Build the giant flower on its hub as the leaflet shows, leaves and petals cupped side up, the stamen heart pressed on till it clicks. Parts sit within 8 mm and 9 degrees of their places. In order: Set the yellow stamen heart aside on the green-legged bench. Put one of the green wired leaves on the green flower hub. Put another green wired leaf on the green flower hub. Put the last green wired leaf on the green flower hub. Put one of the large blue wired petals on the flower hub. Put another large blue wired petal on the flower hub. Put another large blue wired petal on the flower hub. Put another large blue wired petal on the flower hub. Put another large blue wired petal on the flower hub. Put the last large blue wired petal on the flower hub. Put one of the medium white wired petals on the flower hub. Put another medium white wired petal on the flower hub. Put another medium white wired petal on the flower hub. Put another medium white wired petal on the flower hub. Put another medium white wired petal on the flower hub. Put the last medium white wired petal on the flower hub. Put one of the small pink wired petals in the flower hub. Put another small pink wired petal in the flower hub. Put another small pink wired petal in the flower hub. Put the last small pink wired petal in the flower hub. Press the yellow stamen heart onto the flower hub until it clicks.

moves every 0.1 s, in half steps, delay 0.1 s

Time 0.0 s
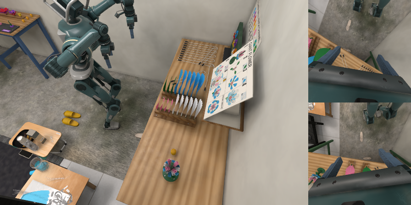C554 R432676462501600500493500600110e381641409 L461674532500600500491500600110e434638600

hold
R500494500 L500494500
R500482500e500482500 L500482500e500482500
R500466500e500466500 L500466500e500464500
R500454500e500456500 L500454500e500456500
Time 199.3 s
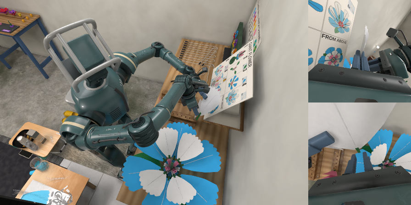C554 R555687369540590483504480402020e492632317 L567675381529490405415451479001e505681494

hold
hold
hold
R506508499502496501500
R512518497503492502500
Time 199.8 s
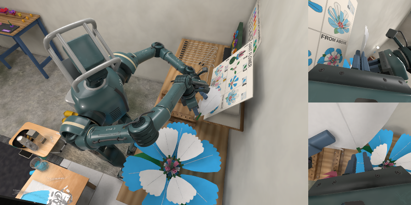C554 R556688369540590485505481402020e492632316 L567675381529490405415451479001e505681494

R515524497
R512524497
R508520499
R507514498
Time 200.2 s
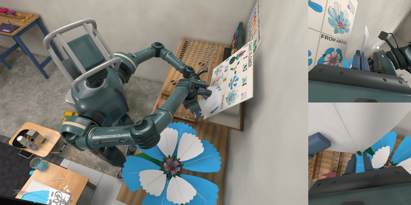C554 R559693369539591486508482402020e494636316 L567675381529490405415451479001e505681494

hold
R500502500
R500500500500500500480
R500500500
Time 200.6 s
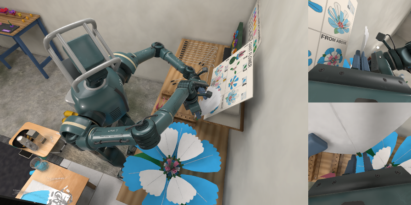C554 R559694368539591486508482402019e494636316 L567675381529490405415451479001e505681494

hold
hold
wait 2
L500500500500500500516
hold
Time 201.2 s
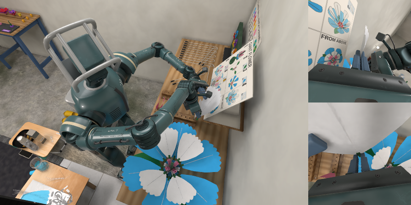C554 R559694368539591486507482402009e494636316 L567675381529490405415451479001e505681494

hold
hold
L498500506
L495502516
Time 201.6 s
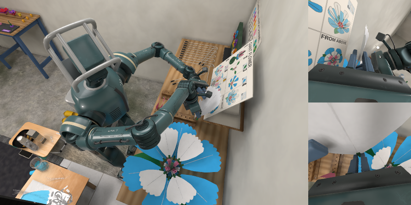C554 R559694368539591486508482402009e494636316 L567675381529490405415451479017e505681494

L491504528
L488504539
R497502498499496502500 L487510546501502498500e469484527
R493504492496490502500 L489524547504506498500
